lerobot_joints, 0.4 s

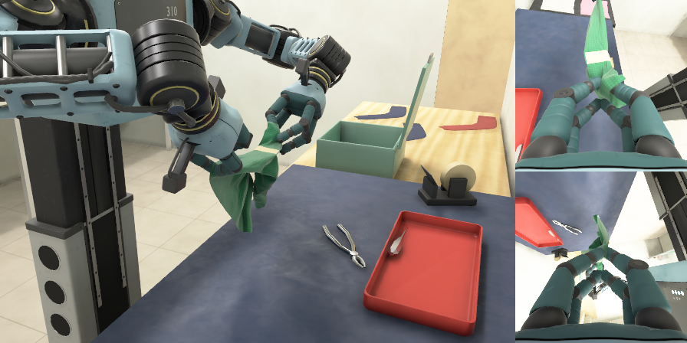R joints 53 84 -55 128 132 -68 -148, 329 -157 279, -17 75 -64, -98 -9 15, 0, tips 20 -2 131, 19 9 135, -19 5 132, -19 -4 132. L joints 38 68 -49 131 113 -58 45, 324 71 239, -14 -80 -59, -99 7 14, 0, tips 17 6 131, 19 -6 133, -19 -5 132, -19 4 132. Torso joints 811. Base. Camera 623 -688 485, -39 85 -35, 91 42 1
{"right_j1.pos": 52.9, "right_j2.pos": 84.1, "right_j3.pos": -55.4, "right_j4.pos": 127.7, "right_j5.pos": 131.9, "right_j6.pos": -67.7, "right_j7.pos": -148.2, "right_grip.pos": 0, "right_thumb_x.pos": 19.7, "right_thumb_y.pos": -2.3, "right_thumb_z.pos": 130.5, "right_index_x.pos": 18.6, "right_index_y.pos": 9.1, "right_index_z.pos": 134.6, "right_middle_x.pos": -18.6, "right_middle_y.pos": 5.0, "right_middle_z.pos": 131.8, "right_ring_x.pos": -18.6, "right_ring_y.pos": -3.9, "right_ring_z.pos": 132.2, "left_j1.pos": 37.7, "left_j2.pos": 68.3, "left_j3.pos": -49.1, "left_j4.pos": 131.5, "left_j5.pos": 112.5, "left_j6.pos": -57.6, "left_j7.pos": 45.0, "left_grip.pos": 0, "left_thumb_x.pos": 17.3, "left_thumb_y.pos": 5.9, "left_thumb_z.pos": 130.5, "left_index_x.pos": 18.6, "left_index_y.pos": -6.1, "left_index_z.pos": 132.6, "left_middle_x.pos": -18.6, "left_middle_y.pos": -4.7, "left_middle_z.pos": 131.5, "left_ring_x.pos": -18.6, "left_ring_y.pos": 4.2, "left_ring_z.pos": 131.8, "t1.pos": 811.2, "forward.pos": 0.0, "left.pos": 0.0, "turn_left.pos": 0.0}

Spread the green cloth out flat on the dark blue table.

{"right_j1.pos": 45.0, "right_j2.pos": 80.7, "right_j3.pos": -61.5, "right_j4.pos": 123.2, "right_j5.pos": 127.5, "right_j6.pos": -64.8, "right_j7.pos": -153.0, "right_grip.pos": 0, "right_thumb_x.pos": 18.6, "right_thumb_y.pos": 29.7, "right_thumb_z.pos": 105.7, "right_index_x.pos": 18.6, "right_index_y.pos": -42.1, "right_index_z.pos": 85.5, "right_middle_x.pos": -18.6, "right_middle_y.pos": -39.1, "right_middle_z.pos": 89.4, "right_ring_x.pos": -18.6, "right_ring_y.pos": 40.6, "right_ring_z.pos": 88.4, "left_j1.pos": 31.8, "left_j2.pos": 65.8, "left_j3.pos": -55.5, "left_j4.pos": 126.0, "left_j5.pos": 110.2, "left_j6.pos": -55.0, "left_j7.pos": 39.3, "left_grip.pos": 0, "left_thumb_x.pos": 18.4, "left_thumb_y.pos": -26.7, "left_thumb_z.pos": 107.0, "left_index_x.pos": 18.6, "left_index_y.pos": 40.2, "left_index_z.pos": 88.6, "left_middle_x.pos": -18.6, "left_middle_y.pos": 39.0, "left_middle_z.pos": 89.0, "left_ring_x.pos": -18.6, "left_ring_y.pos": -39.7, "left_ring_z.pos": 89.1, "t1.pos": 810.8, "forward.pos": -0.1, "left.pos": 0.1, "turn_left.pos": 0.0}
